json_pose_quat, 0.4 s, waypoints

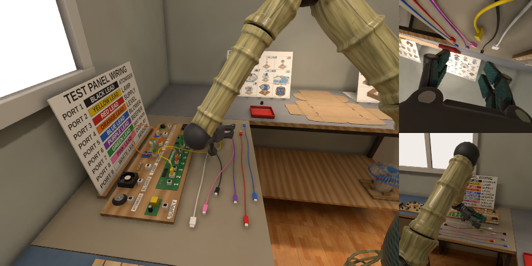R 630 -405 65, -28 -90 -35, 96 -29 -1, 70. Camera 600 305 462, 15 -85 -51, -98 -17 0
{"arm": {"position": [0.630, -0.405, 0.065], "rotation": [0.337, 0.659, 0.489, -0.460], "gripper": 0.070}}

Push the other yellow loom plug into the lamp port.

{"arm": {"position": [0.632, -0.402, 0.060], "rotation": [0.355, 0.639, 0.517, -0.445], "gripper": 0.030}}
